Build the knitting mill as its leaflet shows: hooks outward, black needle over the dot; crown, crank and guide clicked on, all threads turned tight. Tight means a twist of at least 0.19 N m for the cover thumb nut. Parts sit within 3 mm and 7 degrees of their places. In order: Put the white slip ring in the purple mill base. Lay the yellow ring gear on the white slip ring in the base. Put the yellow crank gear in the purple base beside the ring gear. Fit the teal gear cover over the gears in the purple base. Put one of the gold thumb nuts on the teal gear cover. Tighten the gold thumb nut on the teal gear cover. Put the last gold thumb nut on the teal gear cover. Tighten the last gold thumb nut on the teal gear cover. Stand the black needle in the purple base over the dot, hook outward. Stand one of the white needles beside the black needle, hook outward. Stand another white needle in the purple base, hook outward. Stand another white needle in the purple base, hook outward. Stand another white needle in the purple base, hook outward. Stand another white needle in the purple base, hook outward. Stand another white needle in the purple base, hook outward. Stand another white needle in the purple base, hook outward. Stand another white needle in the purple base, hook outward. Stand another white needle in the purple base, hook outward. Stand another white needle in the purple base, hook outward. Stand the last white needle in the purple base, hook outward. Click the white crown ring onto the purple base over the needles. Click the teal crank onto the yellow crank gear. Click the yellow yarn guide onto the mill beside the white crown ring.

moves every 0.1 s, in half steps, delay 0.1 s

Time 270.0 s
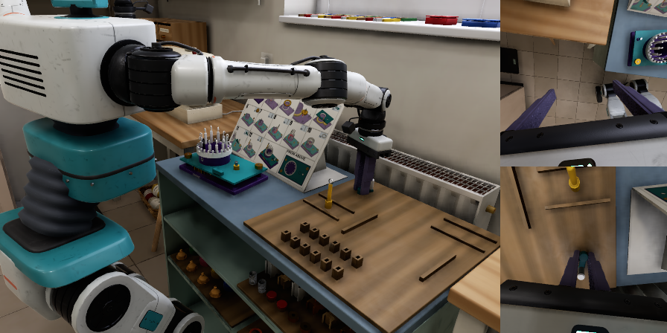C524 R579626486500600500464500593019e533537430 L402561566500600500578500438128e332487540

R495456497500502500500
R475428484500510500500
R452410467500518500500
R434412456500526500500
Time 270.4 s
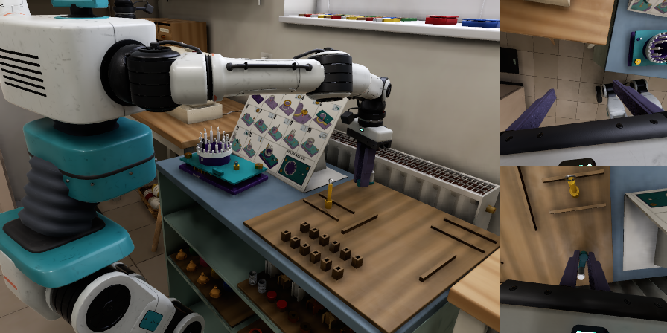C524 R577617485500600500467500594019e535532424 L402561566500600500578500438128e332487540

R422430456500530502500
R406462480498534502500
R392488509499540504500e498482484
R386500534498542502500
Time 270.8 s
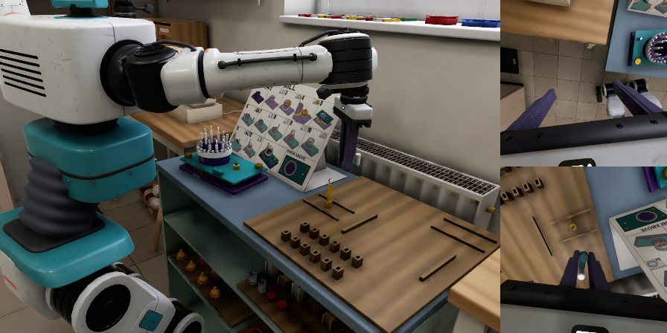C524 R560602477501600501489499599019e536523406 L402560566500600500578500438128e332487540

R382500551500542502500
R383500557500542502500
R384500559500542502500
R384502559500542502500e490484568
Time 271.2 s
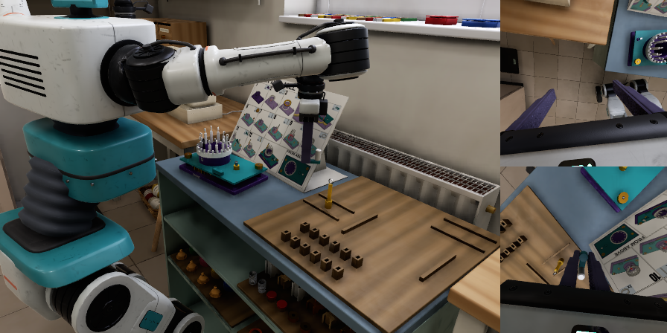C524 R534602487501600500521500598019e535520413 L402560566500600500578500438128e332487540

R385502556500542502500e484482577
R385500556502540502500e479488582
R387500556502540502500e473490583
R393506551500540502500e467490584
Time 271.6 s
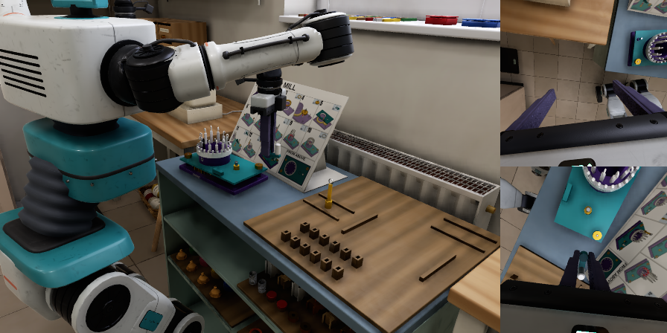C524 R509602500501600500551500586019e532517431 L402561566500600500578500438128e332487540

R408512545500534502500e467498574
R445534527502520500500
R483552509
R500536502
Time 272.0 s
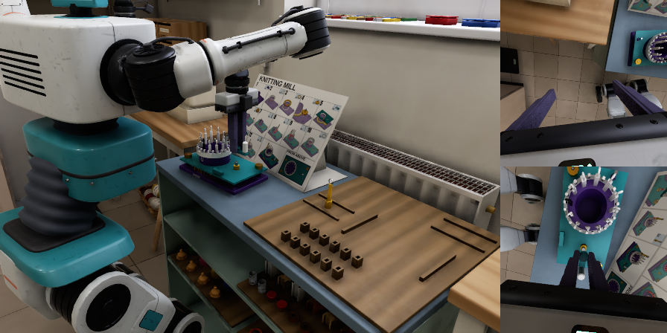C524 R490606509501600499570500572019e525517447 L402561566500600500578500438128e332487540

R502512500
hold
hold
R500500500
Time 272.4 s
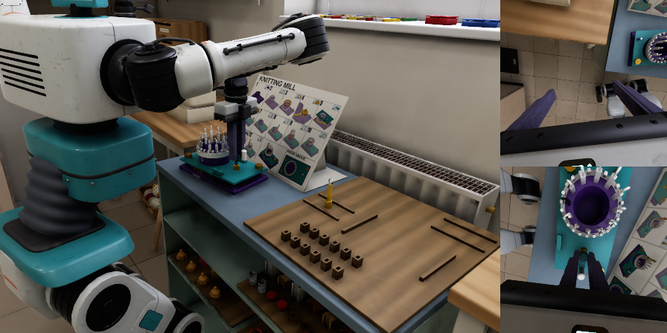C524 R490610509500600500570500572019e526519447 L402561566500600500578500438128e332487540

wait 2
R500504500498500498500
R500506500495498497500
R500506500495498497500
R502506500
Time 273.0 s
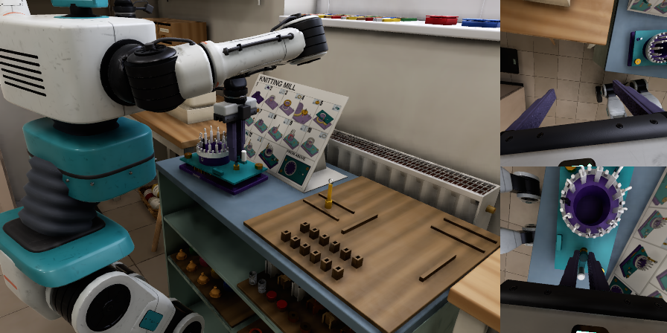C524 R490611509502600498569500572019e525520449 L402561566500600500578500438128e332487540

R500508500
R500510500
hold
hold
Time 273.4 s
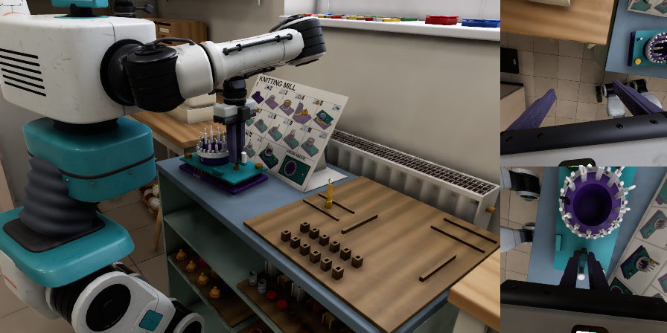C524 R490613509502600497569500572019e524520450 L402561566500600500578500438128e332487540

hold
R500504500
R500510500
R500514500
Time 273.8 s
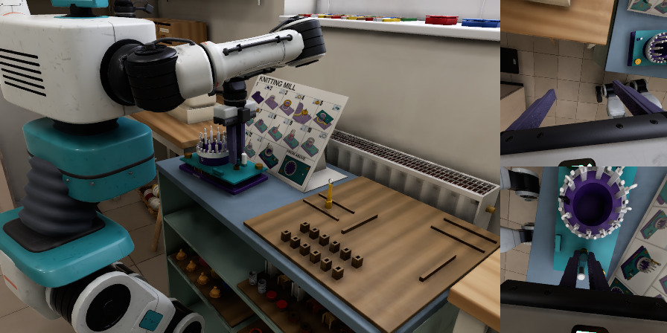C524 R490614509502600498569500572019e524521450 L402561566500600500578500438128e332487540

R500516500
R500520500
R500524500
R500526498
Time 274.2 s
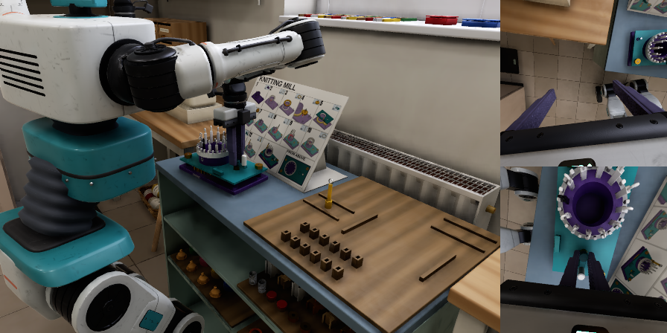C524 R490615509502600498569500572019e524522450 L402560565500600500578500438128e332487540

R500522500
R500508500
R500494500
R500490500
hold
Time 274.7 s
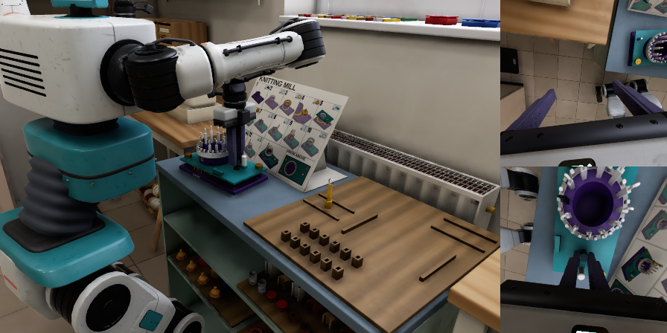C524 R490615509502600497569500572019e524522450 L402561566500600500578500438128e332487540

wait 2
R500498500
R500502500500500500513
R500504500
hold
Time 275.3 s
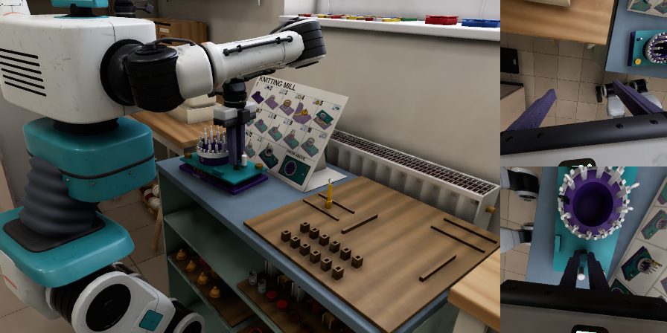C524 R490614509502600498569500572019e524521450 L402560566500600500578500438128e332487540

hold
hold
hold
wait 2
R500476500
